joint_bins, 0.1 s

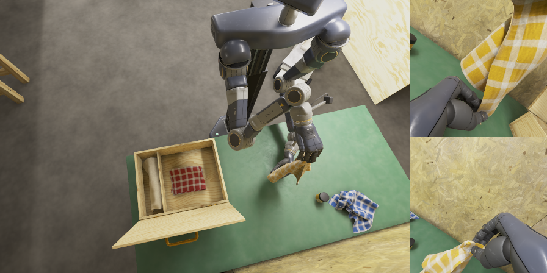R joints 4 66 -36 111 13 -115 42, 508 -52 1282, 31 7 -95, 95 0 31, 0, tips 15 42 123, 20 57 126, 4 56 125, -13 50 122, -28 52 109. L joints 79 -15 -80 73 89 -36 -29, 489 -70 935, 20 -96 -17, -98 -21 0, 0, tips 16 -37 125, 21 -49 125, 4 -49 126, -12 -47 122, -27 -49 109. Torso joints 705. Base. Camera 654 -481 2060, -38 10 -92, 26 97 0

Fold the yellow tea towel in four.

130 126 129 131 129 128 127 0 128 128 128 128 128 128 128 128 128 128 128 128 128 128 128 126 131 128 132 124 128 134 0 128 128 128 128 128 128 128 128 128 128 128 128 128 128 128 128 128 128 128
